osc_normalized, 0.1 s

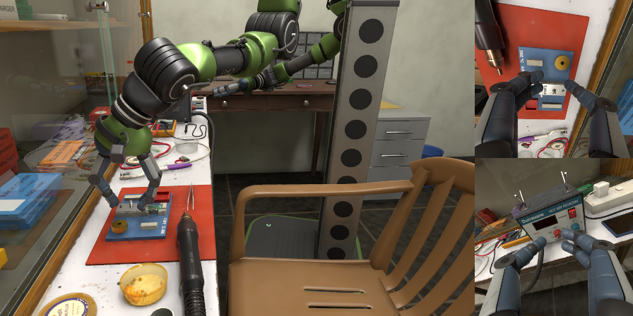R 379 -97 102, 92 30 -26, 24 -94 -25, 22, tips 0 -20 146, 12 19 146, -12 19 146. L 318 677 60, 4 1 -100, 95 32 4, 32, tips 0 25 145, 12 -24 147, -12 -24 147. Base. Camera 23 1133 348, 20 -90 -38, -98 -22 2

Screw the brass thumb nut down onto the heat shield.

[0.001, 0.002, 0.000, 0.000, 0.000, 0.000, 0.64, 0.000, 0.000, 0.000, 0.000, 0.000, 0.000, 0.000, 0.000, 0.000, 0.010, 0.036, 0.000, -0.004, 0.015, 0.000, 0.49, 0.000, 0.000, 0.000, 0.000, 0.000, 0.000, 0.000, 0.000, 0.000, 0.000, 0.000, 0.000]
